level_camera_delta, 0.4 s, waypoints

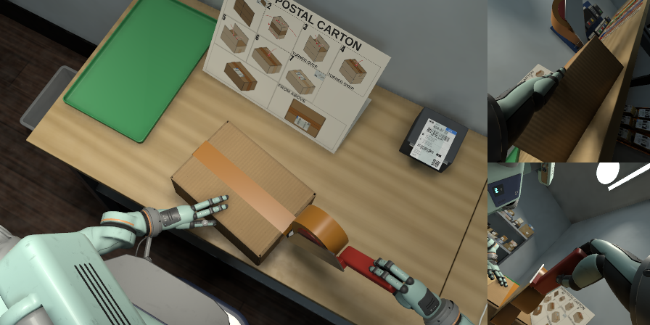R 254 954 147, -67 45 59, -32 -89 32, 17, tips 12 23 104, 17 52 105, 3 53 105. L -89 1180 303, 41 89 17, -82 45 -35, 25, tips 47 -87 63, 23 -121 81, 4 -129 85. Base. Camera 1245, 1 94 35, 100 -1 0

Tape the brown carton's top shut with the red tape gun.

R489499510504500505486t503525492i499484493m500490495 L498509500498500505485t500500500i501510509m502515513 B500500500
